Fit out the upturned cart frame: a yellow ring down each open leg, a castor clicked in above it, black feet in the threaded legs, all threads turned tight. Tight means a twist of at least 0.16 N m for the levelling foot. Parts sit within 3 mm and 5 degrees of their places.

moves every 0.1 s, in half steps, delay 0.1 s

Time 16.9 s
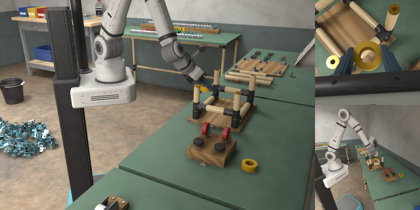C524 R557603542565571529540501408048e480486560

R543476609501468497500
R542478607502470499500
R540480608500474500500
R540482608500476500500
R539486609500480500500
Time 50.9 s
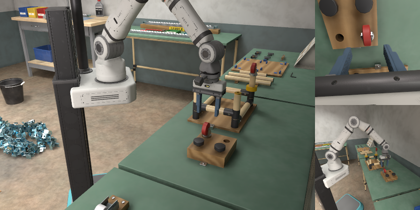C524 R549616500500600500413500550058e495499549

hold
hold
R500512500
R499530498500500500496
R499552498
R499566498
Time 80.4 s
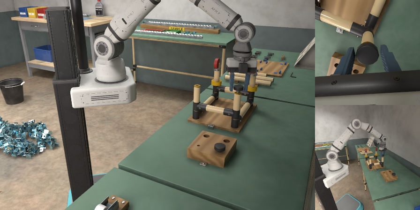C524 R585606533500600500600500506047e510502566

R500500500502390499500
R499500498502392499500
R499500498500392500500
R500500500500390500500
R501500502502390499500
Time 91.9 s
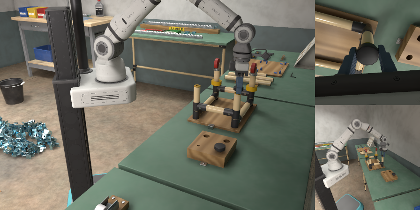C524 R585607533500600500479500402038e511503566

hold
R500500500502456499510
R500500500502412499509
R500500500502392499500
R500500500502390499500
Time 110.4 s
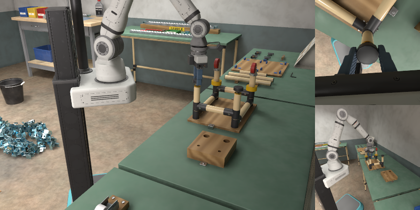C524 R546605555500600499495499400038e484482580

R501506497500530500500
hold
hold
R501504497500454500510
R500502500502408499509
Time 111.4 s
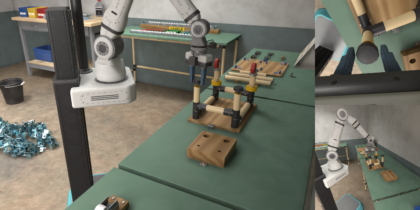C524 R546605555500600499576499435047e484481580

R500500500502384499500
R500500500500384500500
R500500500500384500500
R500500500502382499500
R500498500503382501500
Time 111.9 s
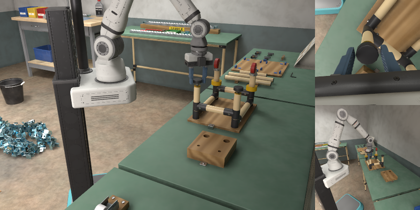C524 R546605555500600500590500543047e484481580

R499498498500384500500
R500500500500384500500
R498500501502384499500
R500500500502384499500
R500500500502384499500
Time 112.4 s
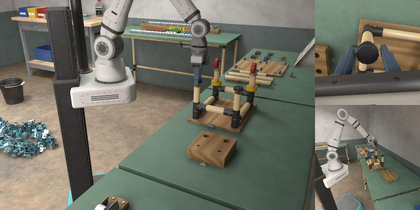C524 R546605555500600500519500598047e484481580

R500500500500382500500
R500500500500382500500
R500500500502384499500
R500500500502384499500
R500500500502384499500
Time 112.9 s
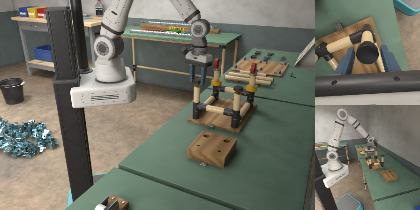C524 R546605555500600500425500566047e484481580

R500500500500384500500
R500500500500384500500
R500500500502382499500
R500500500502382499500
R500500500502384499500
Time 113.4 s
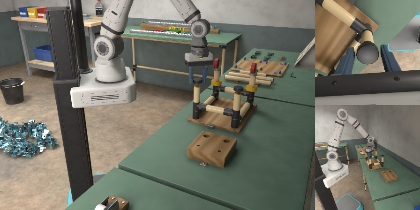C524 R546605555500600500406500467047e484482580

R500500500502400499485
R500500500500476500500
R499500498498560501500
R498500501498606501500
R498500501498618501500
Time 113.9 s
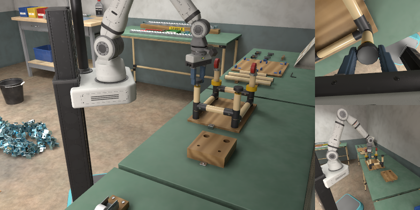C524 R546605555500600500414500448038e484482580

R498500501498618501500
R500500500498616501492
R500500500499616503500
R500500500499618503500
R500500500499618503500
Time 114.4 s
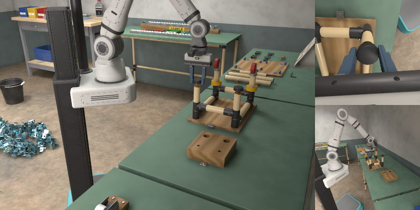C524 R546605555501600500412501548038e484481579

R500500500499616503500
R500500500499616503500
R500500500499616503500
R500500500498618501500
R500500500498618501500
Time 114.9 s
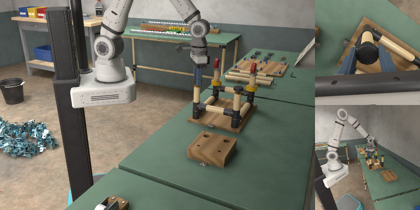C524 R546605555500600500508500600038e484482580

R500500500498616501500
R500500500498616501500
R500500500498616501500
R500500500497616504500
R499500498497616504500
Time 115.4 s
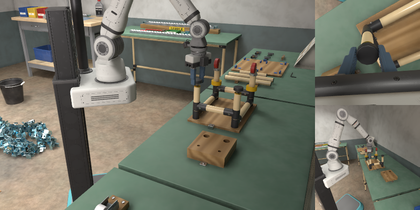C524 R546605556501600500585499552038e484481579

R499500498497618504500
R499500498497618504500
R499500498497616504500
R499500498500616504500
R499500498500616504500
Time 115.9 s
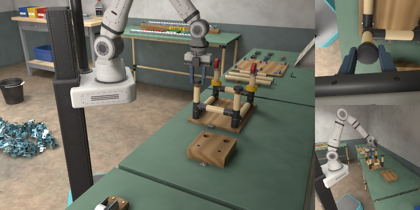C524 R546606556501600500588499452038e484481580

R499500498500618504500
R499500498500618504500
R499502498501616502500
R497502499501608502500
R497502499501570502500
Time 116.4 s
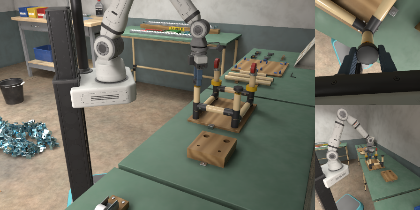C524 R546606555500600499495499400038e484482580

R498500501501528502500
hold
hold
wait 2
R500500500500454500510
R500500500502408499509
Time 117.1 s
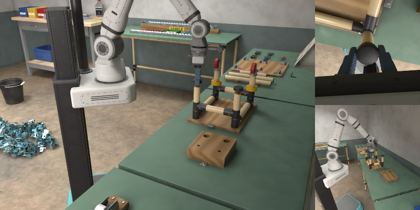C524 R546606555500600500482500402038e484482580

R500500500503386501500
R499500498503384501500
R500498500502382499500
R500498500502382499500
R500500500502384499500
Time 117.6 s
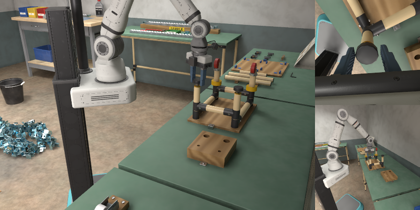C524 R546606555500600500569500427047e484482579

R500500500502384499500
R500500500502384499500
R500500500500382500500
R500500500500382500500
R500500500502384499500
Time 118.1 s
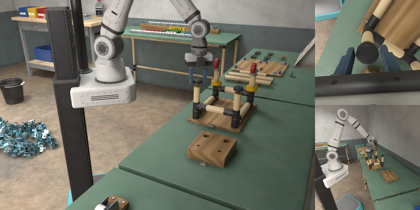C524 R546606555500600499594500533047e484482579

R500498500502384499500
R500500500502384499500
R500500500502384499500
R500500500502384499500
R500498500500382500500
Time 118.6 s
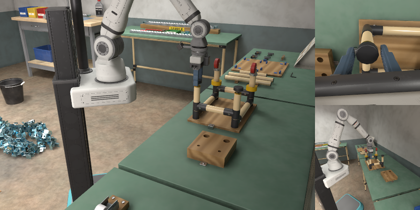C524 R546606555500600500529500596047e484482579

R500500500500382500500
R500500500500384500500
R499500498502384499500
R500500500502384499500
R500500500502384499500
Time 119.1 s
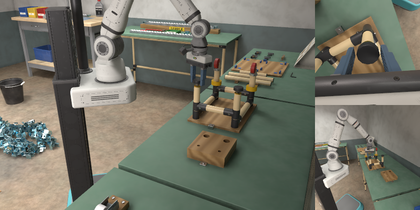C524 R546606555500600500432500573047e484482579

R500500500502384499500
R498498501502382499500
R498500501500382500500
R500500500500384500500
R500500500502384499500
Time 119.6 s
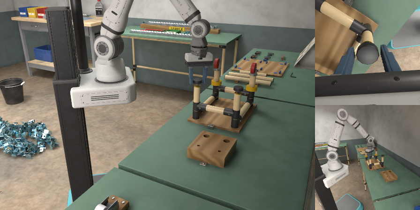C524 R546606555500600500406500467047e484482579

R500500500502398499485
R500500500500476500500
R500500500500562500500
R500500500500608500500
R500500500498616501500
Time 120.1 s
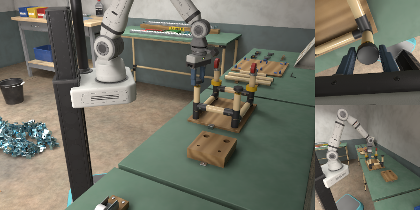C524 R546606555500600500414500449039e484482579

R500500500498616501500
R500500500498616501500
R500500500498616501491
R500500500498618501500
R500500500498618501500
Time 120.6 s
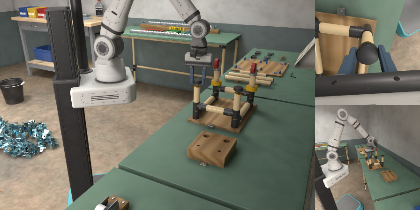C524 R546606555500600500408500539038e484482579

R502500499498616501500
R502500499498616501500
R502500499498616501500
R502500499498618501500
R502500499498618501500
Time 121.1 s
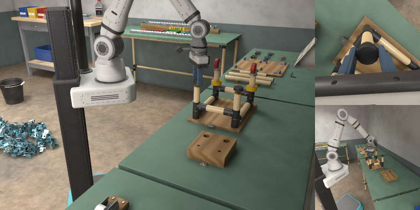C524 R546606555500600500497500600038e484482579

R502500499498616501500
R502500499497616502500
R502500499497616502500
R502500499497618502500
R501500497497618504500
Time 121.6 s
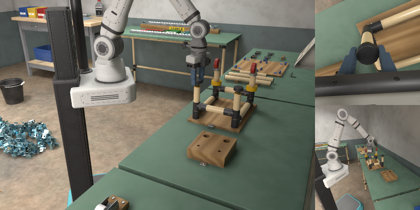C524 R546606556501600501579499561038e484482579

R501500497497616504500
R501500497497616504500
R501500497498616505500
R501500497498616505500
R499500498500618504500
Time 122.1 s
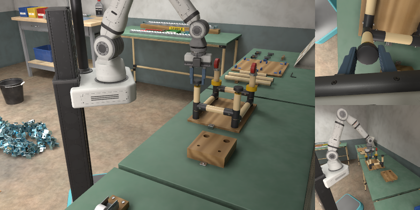C524 R546606556502600500592498462038e484481579

R499500498502618503500
R499500498501616502500
R499500498501616502500
R499502498501610502500
R499500498501572502500
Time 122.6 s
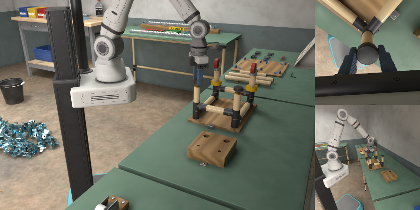C524 R546606555501600499513499401038e484482580

hold
hold
hold
R500500500503456501510
R500500500503412501509
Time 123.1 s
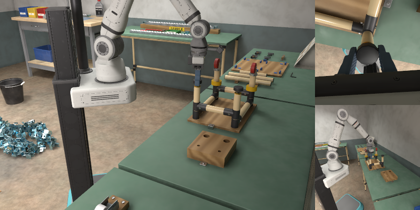C524 R546606555500600499482499402038e485482579

R500500500502392499500
R500500500502390499500
R498498501502390499500
R500500500502390499500
R500500500502392499500
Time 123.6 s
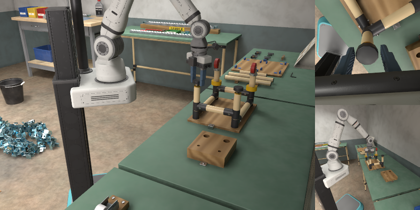C524 R546606555500600500571500430047e484482579

R500500500502392499500
R500498500500390500500
R500500500500390500500
R500500500501392502500
R500500500503392501500
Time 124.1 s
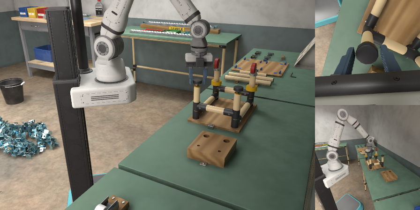C524 R546606555500600499598500520047e485482579

R500500500502390499500
R498500501502390499500
R498500501502392499500
R500500500502392499500
R499500498500392500500
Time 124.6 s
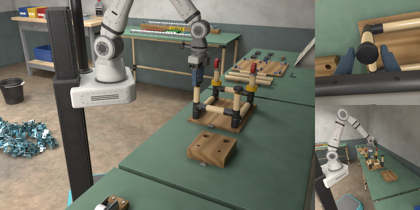C524 R546606555500600500547500588047e485482579

R499498498500390500500
R500498500502390499500
R500500500502392499500
R500500500502392499500
R500500500500392500500
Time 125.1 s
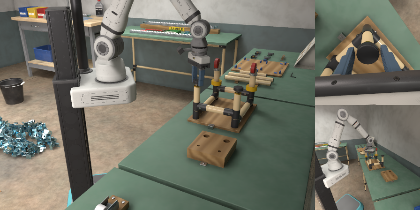C524 R546606555500600500453500588047e485482579

R500500500500392500500
R500500500502390499500
R500500500502390499500
R500500500502392499500
R500500500502392499500
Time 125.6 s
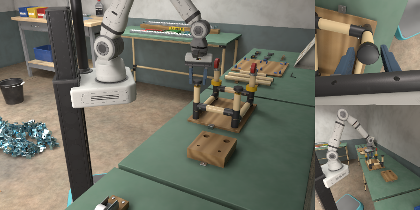C524 R546606555500600500401500511047e485482579

R500498500502392499500
R500498500502390499500
R500500500500404500485
R500500500500478500500
R500500500500558500500
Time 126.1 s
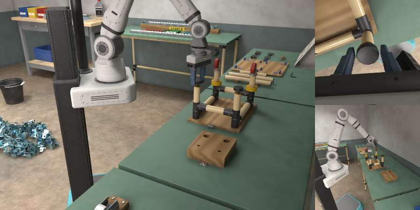C524 R546606555500600500433500426047e485482579

R500500500500600500500
R500500500498608501500
R500500500498610501500
R501500502498610501491
R501500502498608501500
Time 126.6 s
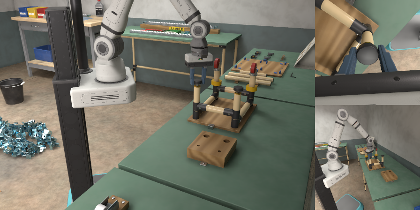C524 R546606555500600500400500502038e484482579

R501500502498608501500
R501500502499610503500
R503500501499610503500
R503500501499608503500
R503502501499608503500
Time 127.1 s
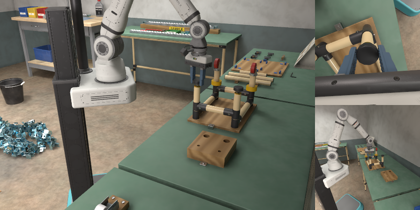C524 R546606555501600500437500578038e484482579

R503502501498608501500
R503502501498610501500
R503502498498610501500
R503502498498610501500
R503502498498608501500
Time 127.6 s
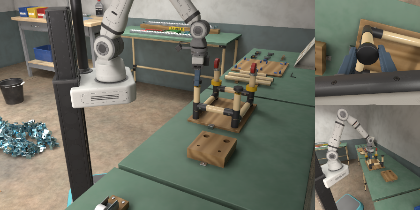C524 R546606556500600500539500592038e485482579

R503502498498608501500
R503502498497608502500
R503502496497610502500
R503502496497610502500
R501502497497610504500
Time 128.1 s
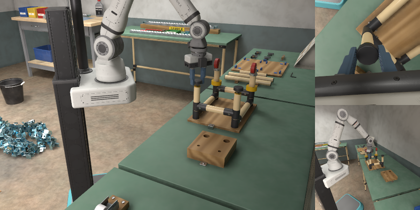C524 R546606556501600501598499520038e484482579

R501502497497608504500
R501502497497608504500
R501502497498608505500
R501502497500610504500
R499502498500610504500
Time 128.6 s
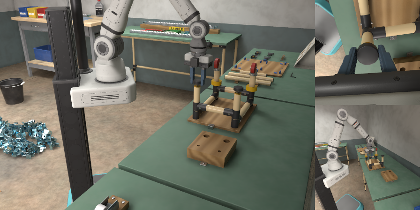C524 R546606556501600499572499430038e484482579

R499502498499608503500
R499502498501608502500
R499502498501602502500
R499502498501566502500
R497502499501526502500
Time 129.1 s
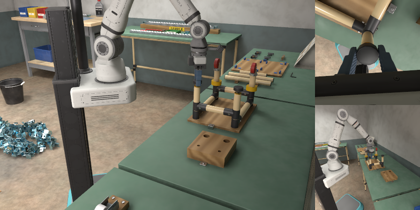C524 R546606555501600499494499400038e485482579

hold
hold
R500500500501456502510
R500500500503412501509
R499500498503390501500
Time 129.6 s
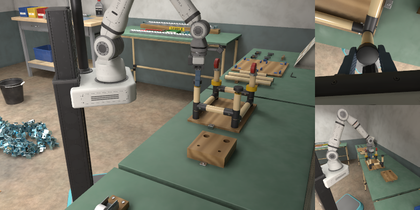C524 R546606555500600499492499400038e485482579

R499500498502388499500
R500498500502388499500
R498498501502388499500
R500500500502390499500
R500500500500390500500
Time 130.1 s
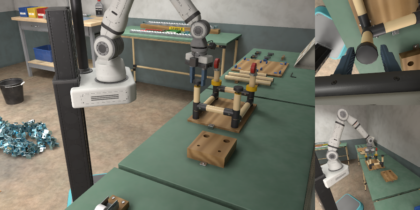C524 R546606555500600500579500439047e485482579

R500500500500390500500
R500500500502388499500
R500500500503388501500
R500500500502390499500
R500500500500390500500
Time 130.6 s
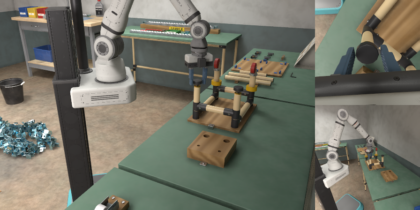C524 R546606555500600500591500542047e485482579

R500500500500390500500
R500498500502388499500
R500500500502388499500
R498500501502390499500
R500500500500390500500
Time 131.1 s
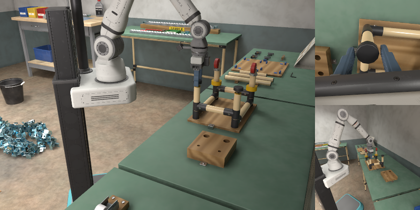C524 R546606555500600500514500599047e485482579

R500500500500390500500
R500500500500404500482
R500500500500476500500
R500500500500558500500
R500500500500602500500
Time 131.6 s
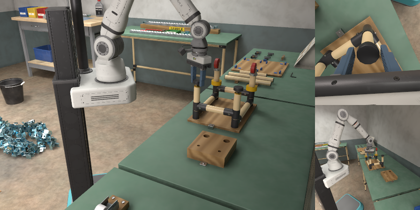C524 R546606555500600499451500587046e485482579

R502500499498610501500
R502500499498612501500
R502500499498612501500
R502500499497612499500
R502500499496610500500
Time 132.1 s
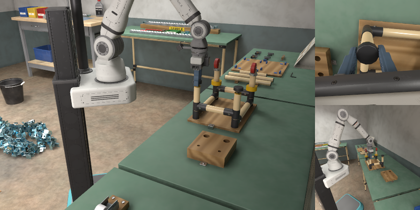C524 R546606555500600501552499586038e485482579

R502500499497610502500
R502500499497612502500
R502500499497612504500
R502500499497610504500
R502500499497610504500
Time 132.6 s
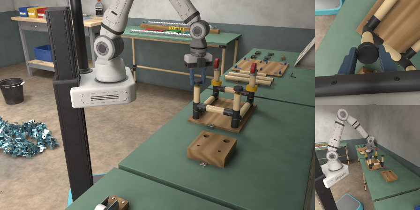C524 R546606555501600501599499513038e485482579

R502500499498612505500
R502500499500612504500
R502500499500612504500
R502500499500610504500
R502500499499610503500
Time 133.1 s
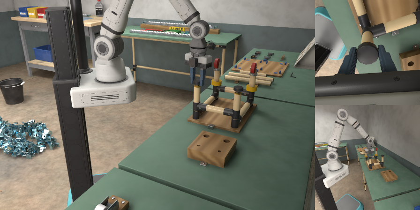C524 R546606555501600499565499424038e485482579

R502502499501612502500
R502502499501606502500
R502502499500572500500
R502500499500534500500
hold
